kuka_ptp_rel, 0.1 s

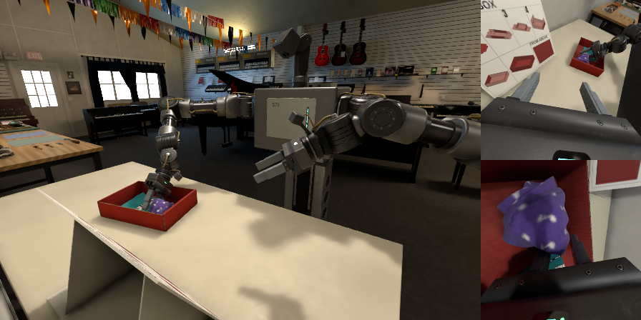R joints 93 53 -126 108 -15 -29 -161, 619 -307 837, 68 23 -70, 66 22 72, 38. L joints 78 54 -67 126 -43 -10 -82, 536 129 1056, 47 -75 -47, -85 -53 0, 79. Torso joints 683. Base. Camera 980 424 1254, -74 -60 -30, -62 78 -2

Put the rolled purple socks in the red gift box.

R: PTP_REL {A1 0.24, A2 -0.12, A3 0.15, A4 -0.24, A5 -0.38, A6 0.30, A7 0.24}
R: GRIP(50.5)
